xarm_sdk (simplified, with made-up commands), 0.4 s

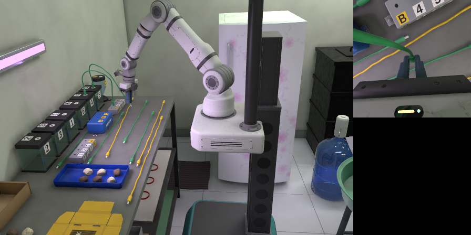R 571 -248 880, 12 -4 -99, -32 -95 0, 11. Base. Camera 7 1367 1518, 17 -90 -41, -99 -16 -5
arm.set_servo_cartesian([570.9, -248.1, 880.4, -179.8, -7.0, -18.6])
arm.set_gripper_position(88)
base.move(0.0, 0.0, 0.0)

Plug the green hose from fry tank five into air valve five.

arm.set_servo_cartesian([613.2, -304.6, 887.3, -179.9, -21.9, -7.1])
arm.set_gripper_position(0)
base.move(0.1, 0.0, 0.0)
